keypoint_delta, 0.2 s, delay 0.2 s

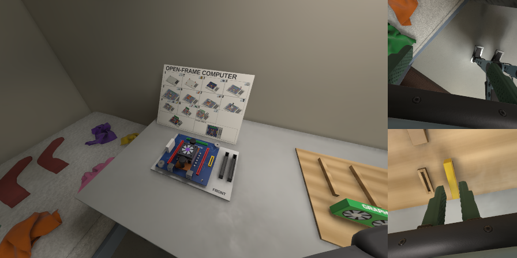R 693 370 -13, 0 100 0, 94 0 -35, 21. L -491 341 55, 0 100 -1, 99 0 17, 110. Base. Camera 444, 0 66 75, 100 0 0

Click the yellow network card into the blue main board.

R500509501500500499500499499 L500500500 B500500500
